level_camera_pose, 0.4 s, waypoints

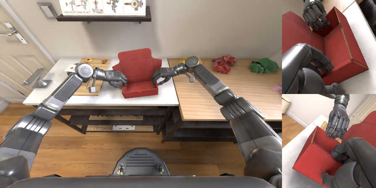R 103 468 429, -45 89 -2, -89 -45 -4, 12, tips 15 37 123, 21 64 124, 4 64 124, -12 65 121, -27 72 109. L -128 469 414, 19 96 22, -95 24 -21, 28, tips 15 -27 124, 21 -69 126, 4 -71 128, -13 -69 122, -28 -69 109. Base. Camera 536, 0 80 60, 100 0 0
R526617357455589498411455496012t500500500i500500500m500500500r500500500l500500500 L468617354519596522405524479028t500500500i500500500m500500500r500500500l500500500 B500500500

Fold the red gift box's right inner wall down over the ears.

R527615358447585498415447497000i500497499m500498499r500497499l500491498 L467618353518596521405523479015i500507499m501511495r500502500
